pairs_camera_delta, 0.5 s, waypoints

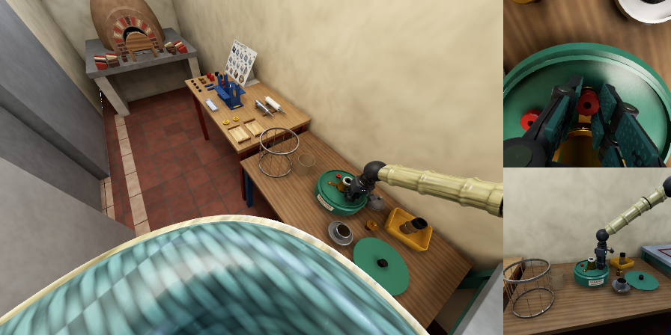R 521 155 887, 0 61 79, -99 -12 9, 22. Base. Camera 1617, 0 -61 -79

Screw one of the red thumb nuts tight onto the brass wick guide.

position x=+0 y=+1 z=+2 rotation rx=+0.0 ry=+34.6 rz=+45.6 grip=-8
